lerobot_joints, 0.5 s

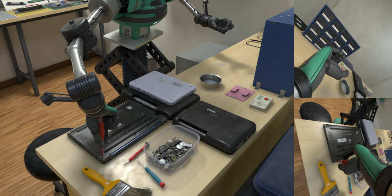R joints 31 72 -8 46 -98 110 21, 324 -669 87, 19 -13 -97, -49 85 -21, 10, tips 16 33 124, 24 59 125, 6 57 125, -10 44 56, -22 42 50. L joints -66 59 31 137 41 22 95, 363 212 207, 37 -93 -2, -93 -36 -3, 42, tips 15 -18 124, 23 -75 126, 6 -75 125, -10 -40 66, -21 -39 60. Torso joints 228. Base. Camera 764 -1092 584, -47 72 -51, 84 54 -2
{"right_j1.pos": 30.5, "right_j2.pos": 71.9, "right_j3.pos": -8.4, "right_j4.pos": 45.7, "right_j5.pos": -98.3, "right_j6.pos": 110.3, "right_j7.pos": 20.7, "right_grip.pos": 10, "right_thumb_x.pos": 16.3, "right_thumb_y.pos": 32.9, "right_thumb_z.pos": 124.0, "right_index_x.pos": 24.2, "right_index_y.pos": 58.9, "right_index_z.pos": 125.5, "right_middle_x.pos": 6.3, "right_middle_y.pos": 56.6, "right_middle_z.pos": 124.6, "right_ring_x.pos": -9.9, "right_ring_y.pos": 43.6, "right_ring_z.pos": 55.9, "right_little_x.pos": -21.6, "right_little_y.pos": 42.3, "right_little_z.pos": 50.5, "left_j1.pos": -66.1, "left_j2.pos": 58.6, "left_j3.pos": 31.2, "left_j4.pos": 137.5, "left_j5.pos": 41.0, "left_j6.pos": 22.2, "left_j7.pos": 94.8, "left_grip.pos": 44, "left_thumb_x.pos": 14.5, "left_thumb_y.pos": -18.1, "left_thumb_z.pos": 124.5, "left_index_x.pos": 23.2, "left_index_y.pos": -74.8, "left_index_z.pos": 125.6, "left_middle_x.pos": 5.9, "left_middle_y.pos": -74.9, "left_middle_z.pos": 125.4, "left_ring_x.pos": -10.2, "left_ring_y.pos": -40.4, "left_ring_z.pos": 66.1, "left_little_x.pos": -21.4, "left_little_y.pos": -38.8, "left_little_z.pos": 59.6, "t1.pos": 228.2, "forward.pos": 0.0, "left.pos": 0.0, "turn_left.pos": 0.0}

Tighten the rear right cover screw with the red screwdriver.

{"right_j1.pos": 31.4, "right_j2.pos": 72.9, "right_j3.pos": -9.7, "right_j4.pos": 47.0, "right_j5.pos": -98.7, "right_j6.pos": 112.1, "right_j7.pos": 16.1, "right_grip.pos": 1, "right_thumb_x.pos": 17.7, "right_thumb_y.pos": 50.9, "right_thumb_z.pos": 118.0, "right_index_x.pos": 22.6, "right_index_y.pos": 51.7, "right_index_z.pos": 123.2, "right_middle_x.pos": 5.8, "right_middle_y.pos": 51.2, "right_middle_z.pos": 122.3, "right_ring_x.pos": -9.9, "right_ring_y.pos": 43.6, "right_ring_z.pos": 55.7, "right_little_x.pos": -21.2, "right_little_y.pos": 42.4, "right_little_z.pos": 50.5, "left_j1.pos": -66.2, "left_j2.pos": 58.6, "left_j3.pos": 31.3, "left_j4.pos": 137.5, "left_j5.pos": 41.0, "left_j6.pos": 22.3, "left_j7.pos": 94.9, "left_grip.pos": 44, "left_thumb_x.pos": 14.6, "left_thumb_y.pos": -18.2, "left_thumb_z.pos": 124.5, "left_index_x.pos": 23.2, "left_index_y.pos": -74.9, "left_index_z.pos": 125.5, "left_middle_x.pos": 5.9, "left_middle_y.pos": -75.0, "left_middle_z.pos": 125.4, "left_ring_x.pos": -10.2, "left_ring_y.pos": -40.5, "left_ring_z.pos": 65.6, "left_little_x.pos": -21.1, "left_little_y.pos": -38.8, "left_little_z.pos": 59.6, "t1.pos": 228.1, "forward.pos": 0.1, "left.pos": 0.0, "turn_left.pos": 0.0}
